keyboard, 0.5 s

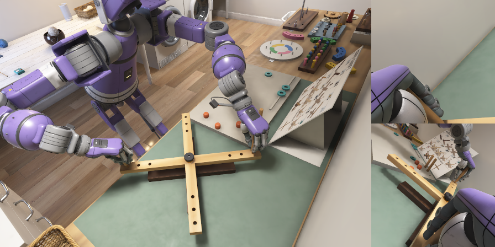R -276 616 474, 19 98 3, 96 -19 21, 8, tips 16 35 125, 24 57 125, 7 59 126, -10 41 61. L 165 618 498, 9 98 -16, -53 18 83, 9, tips 15 -32 124, 23 -56 126, 6 -56 126, -10 -41 60. Base. Camera 736, -7 70 71, 99 10 0

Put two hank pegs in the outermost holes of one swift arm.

R> f8 x8 L> f8 x9
